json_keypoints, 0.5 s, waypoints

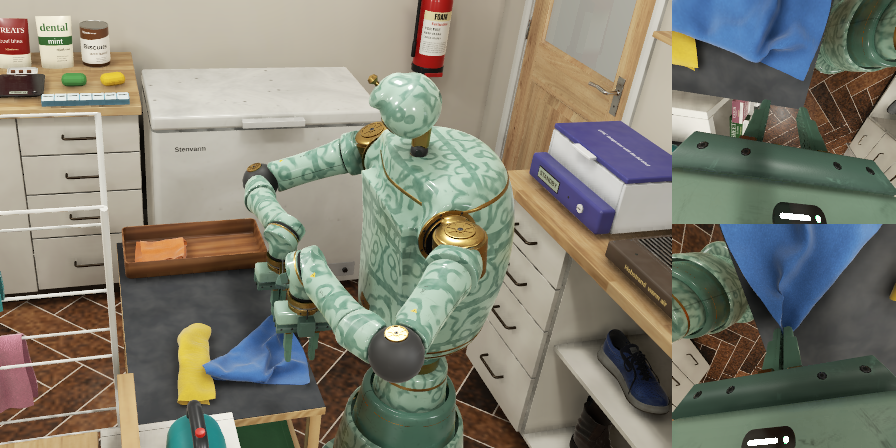R 351 -48 44, 4 1 -100, 100 1 4, 2. L 360 193 111, 1 0 -100, -100 6 -1, 38. Base. Camera 712 1371 1132, -28 -82 -50, -96 28 8
{"right": {"points": [346.5, -49.2, 163.5, 339.7, -48.6, 43.2, 361.8, -48.4, 44.0]}, "left": {"points": [358.5, 193.7, 230.8, 330.9, 195.2, 110.5, 388.6, 191.6, 111.2]}, "base": [0.0, 0.0, 0.000]}

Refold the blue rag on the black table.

{"right": {"points": [346.3, -49.7, 163.0, 340.5, -49.2, 42.7, 360.5, -48.9, 43.4]}, "left": {"points": [335.4, 156.7, 168.2, 309.2, 161.0, 47.6, 366.0, 150.0, 48.8]}, "base": [-0.1, 0.0, 0.000]}
